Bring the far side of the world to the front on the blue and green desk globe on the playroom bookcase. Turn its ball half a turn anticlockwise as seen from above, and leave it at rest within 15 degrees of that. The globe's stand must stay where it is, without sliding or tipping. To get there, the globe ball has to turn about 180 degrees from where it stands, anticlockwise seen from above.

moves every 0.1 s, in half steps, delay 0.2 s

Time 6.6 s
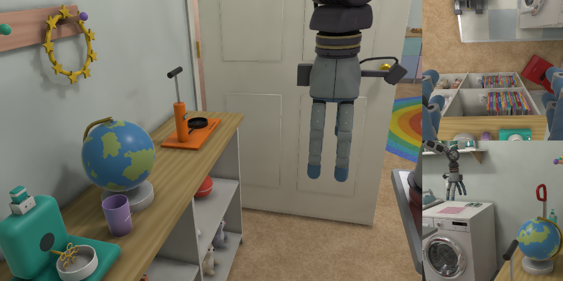C525 R548565370500600500467500405126t518426647i518574647m482574647r482426647e629465404

hold
Rt500508503i500496502m500496502r500504502
Rt500537510i500481507m500481507r500519507
Rt500569507i500458510m500458510r500542510
Rt500590489i500447507m500447507r500553507
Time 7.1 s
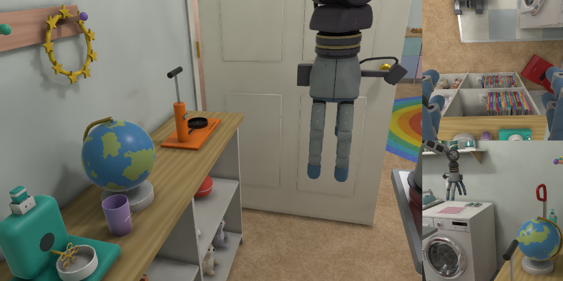C525 R548565370500600500467500405126t518428647i518573647m482573647r482427647e629465404

Rt500577476i500452502m500452502r500548502
Rt500544479i500471499m500471499r500529499
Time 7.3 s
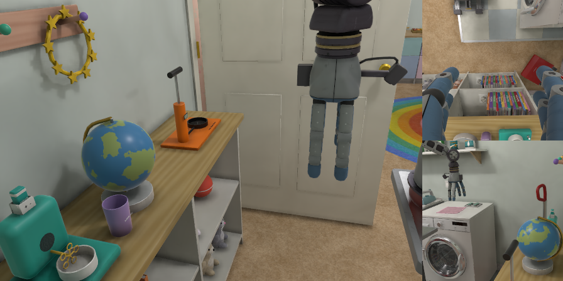C525 R548565370500600500467500405078t518462657i518556653m482556653r482444653e629465404

Ri500490499m500493500r500507500
Rt499515489i500481498m500498499r500502499
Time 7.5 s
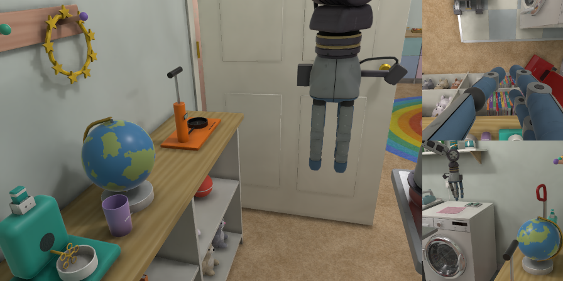C525 R548565370500600500467500405000t518518647i518527657m482523657r482477657e629465404

Rt494504495i500476490m500495491r500505491
Rt488490500i500475473m500492474r500508474
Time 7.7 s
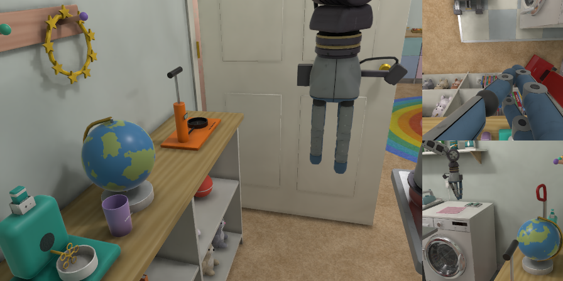C525 R548565370500600500467500405000t518523644i518532658m482514656r482486656e629465404

Rt484479501i500480457m500499459r500501459
Rt487480501i500487458m500504464r500496464
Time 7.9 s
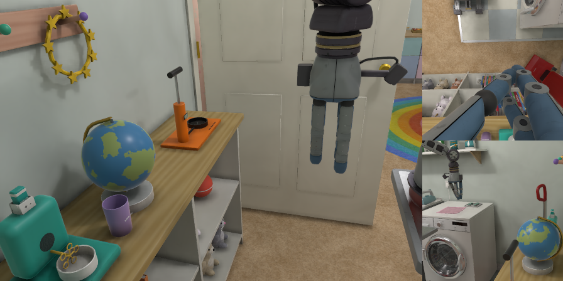C525 R548565370500600500468500405000t515520645i518527655m482507651r482493651e629465404

Rt495487501i500495473m500505476r500495476
Rt498494500i500505494m500502492r500498492
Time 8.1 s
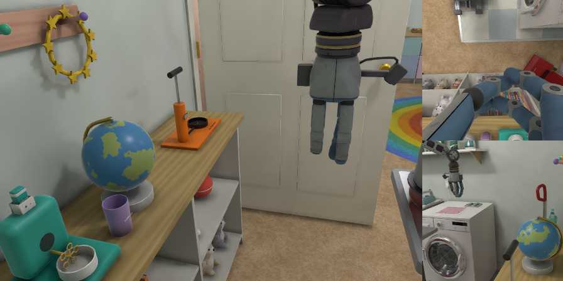C525 R548565370500600500468500405000t504508645i518510627m482507625r482493625e629465404

Rt499499500i500502497m500502496r500498496
hold
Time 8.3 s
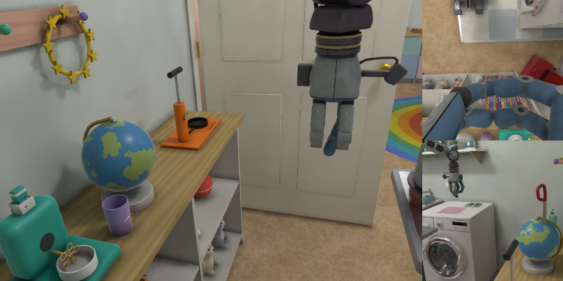C525 R548565370500600500468500405000t501501645i518510613m482509612r482491612e629465404

R492500506t500500501i500500497
R478502513501500502500t500499501
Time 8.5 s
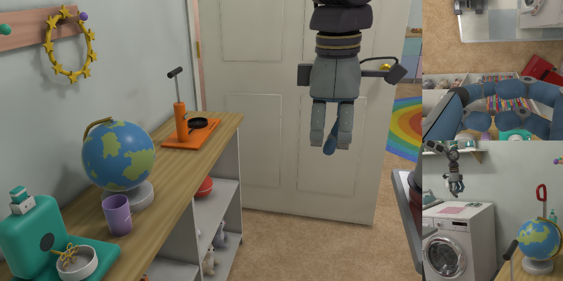C525 R548565370500600500468500405000t500499645i518512612m482510610r482490610e629465404

R455502526504498502500t500500501
R435502540508498504500t500501501i500499499
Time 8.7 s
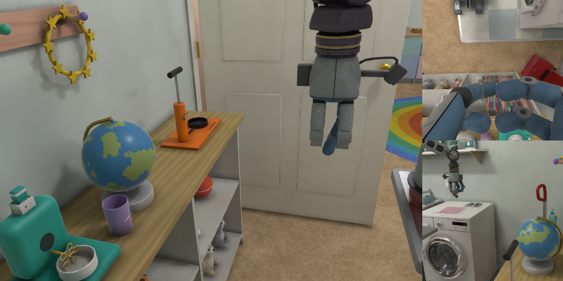C525 R547565371500600500468500405000t500499646i518512610m482511608r482489608e628465404

R418502550509498506500
R413500553509498506500t500501500
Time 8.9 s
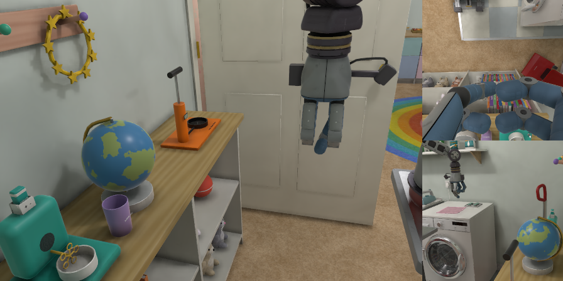C525 R543565373499600501468501405000t500499646i518512609m482511608r482489608e626465403

R408500554509496506500
R410500556509496506500
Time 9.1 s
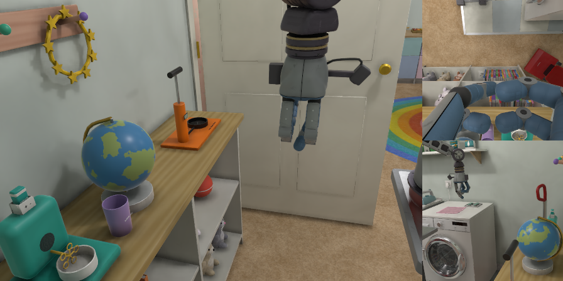C525 R535565378497600504469503405000t500500647i518511609m482511608r482489608e620465402

R410500556509496506500
R408500554510498508500
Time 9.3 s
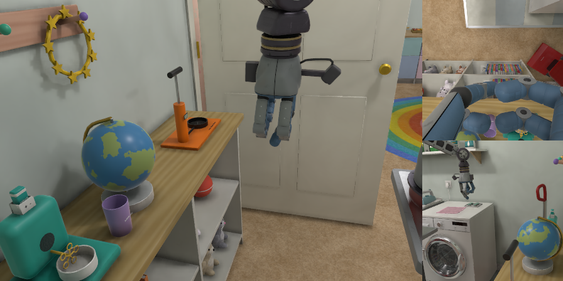C525 R526565384496600507470505405000t500500647i518511608m482511608r482489608e614466401

R408500554510498508500
R408500554507498507500
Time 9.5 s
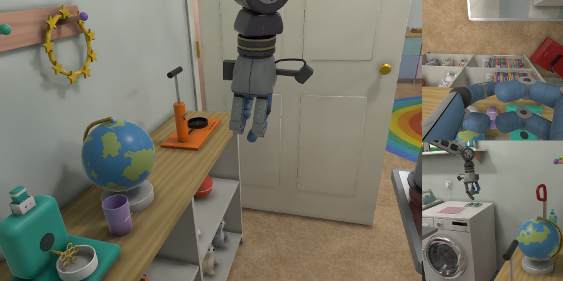C525 R516565390494599510471508405000t500500647i518511608m482511608r482489608e607468400

R410500556507496507500
R410500556510496508500
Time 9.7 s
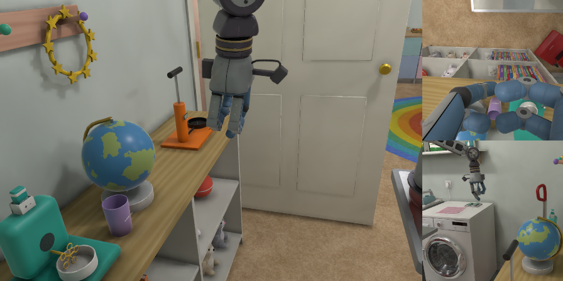C525 R507565395492599513471510405000t500500647i518511608m482511608r482489608e600470400

R410500556510496508500
R408500554509498506500
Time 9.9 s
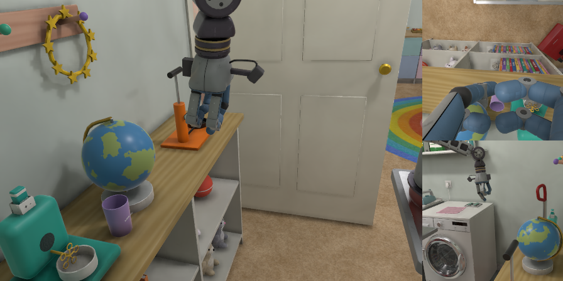C525 R495565403489598516473512405000t500500647i518511608m482511608r482489608e590473401

R408502554509498506500
R410504556510496508500
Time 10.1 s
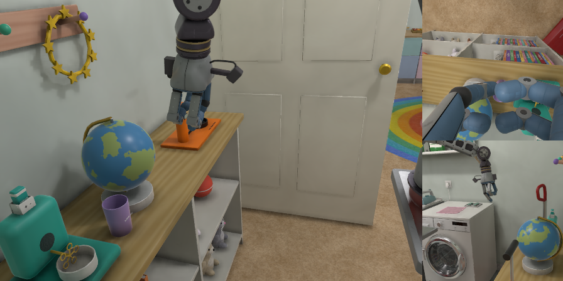C525 R488565407487597518473514405000t500500647i518511608m482511608r482489608e587475402

R411504554510496508500
R411506554509498506500
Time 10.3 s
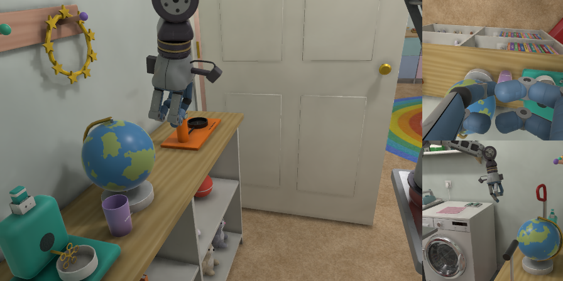C525 R479565413486597521474517405000t500500647i518511608m482511608r482489608e579478403

R410508556509498506500
R410510556507496507500
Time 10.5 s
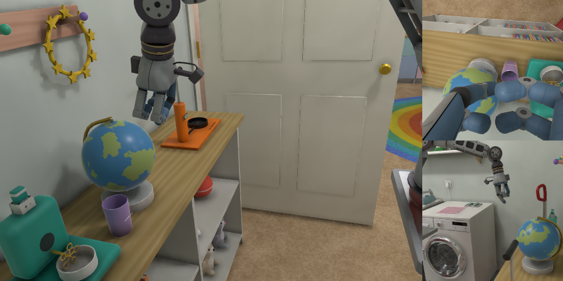C525 R470566419483596524475519405000t500500647i518511608m482511608r482489608e573483404

R410512556508496509500
R411516554510496508500
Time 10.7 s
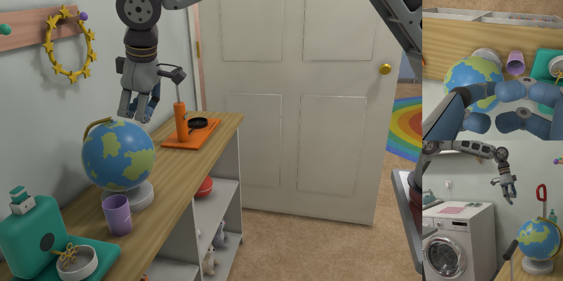C525 R458567426481594527475522406000t500500647i518511608m482511608r482489608e562491407

R414522555509498506500
R420526553509498506500
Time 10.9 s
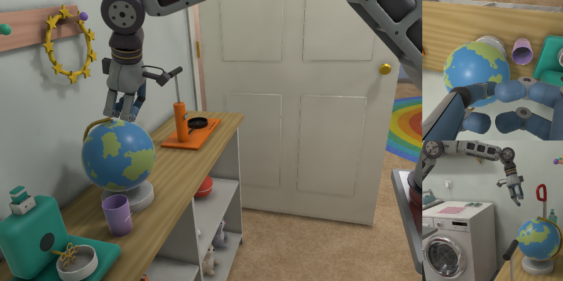C525 R451568430479593529476523406000t500500647i518511608m482511608r482489608e558494408

R434528546507498507500
R454524532506498505500
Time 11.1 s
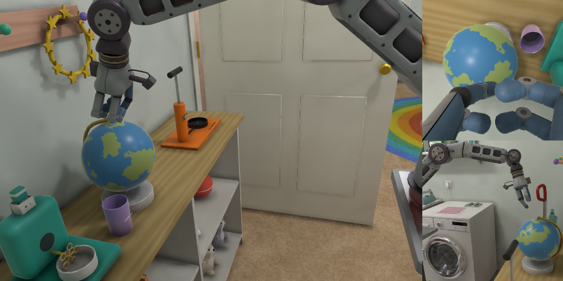C525 R440570437477592532476527407000t500500647i518511608m482511608r482489608e547506411

R473516517
hold
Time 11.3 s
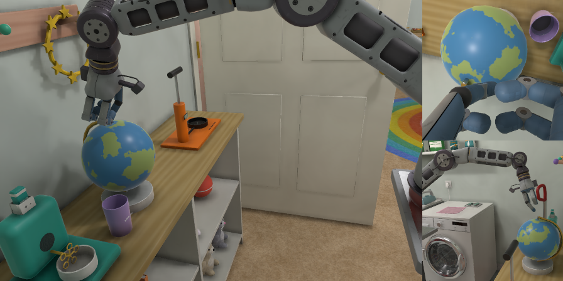C525 R434573442475590534476528407000t500500647i518511608m482511608r482489608e543512412

R498500501
hold
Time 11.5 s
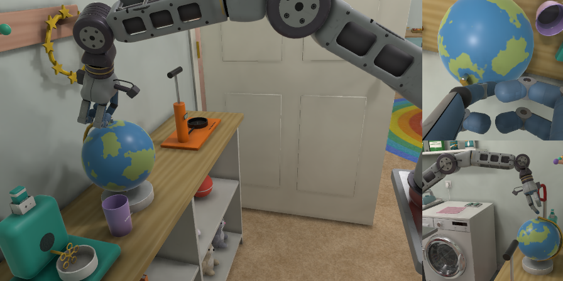C525 R432575443474590535476529407000t500500647i518511608m482511608r482489608e542513413

hold
R500502500
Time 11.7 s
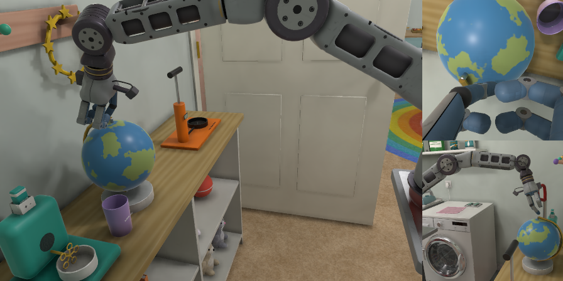C525 R431575443474590535476529407000t500500647i518511608m482511608r482489608e542514413

R500508503
R501512504
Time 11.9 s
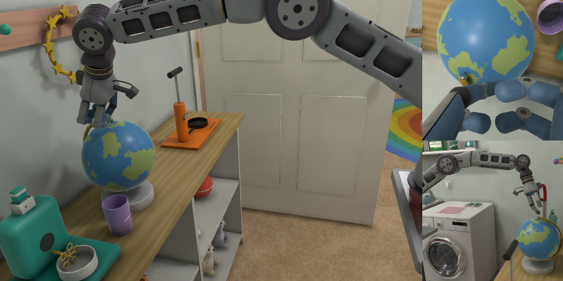C525 R431575443474590535476529407000t500500647i518511608m482511608r482489608e542514413

R501512504
R501510504
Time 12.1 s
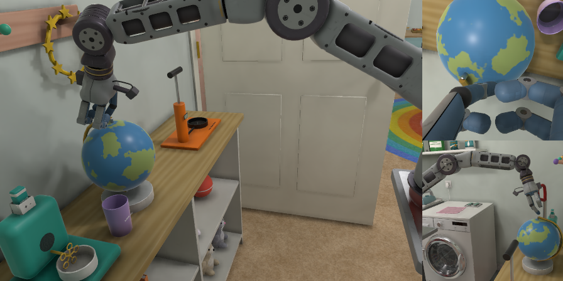C525 R431575443474590535476529407000t500500647i518511608m482511608r482489608e542514413

R499510506
R501510504
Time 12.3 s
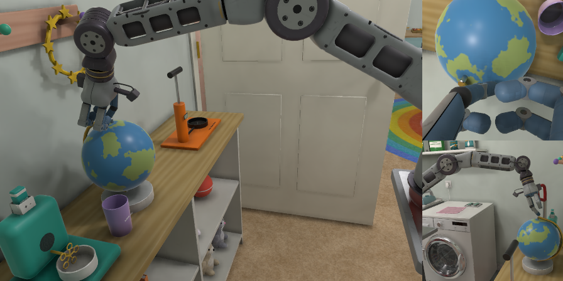C525 R431577444474590535476529407000t500500647i518511608m482511608r482489608e542514413

R500510503
R500510503
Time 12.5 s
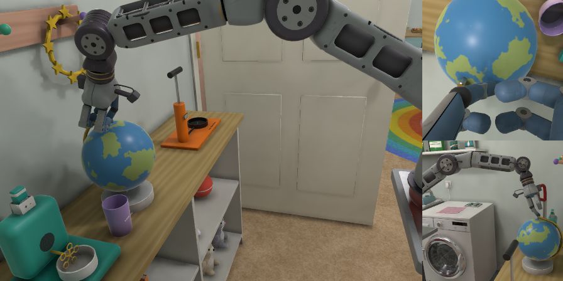C525 R431578444474590535476529407000t500500647i518511608m482511608r482489608e542514413

R501510504
R501508504
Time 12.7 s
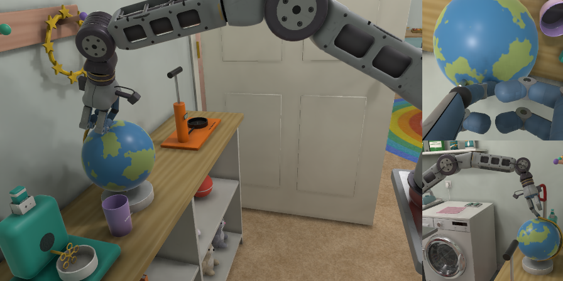C525 R431579445474590535476529407000t500500647i518511608m482511608r482489608e542514414

R501506504
R501508502
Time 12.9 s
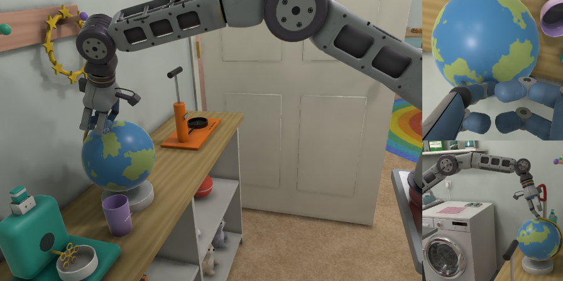C525 R431580445474590535476529407000t500500647i518511608m482511608r482489608e542514414

R500500500
R499500498
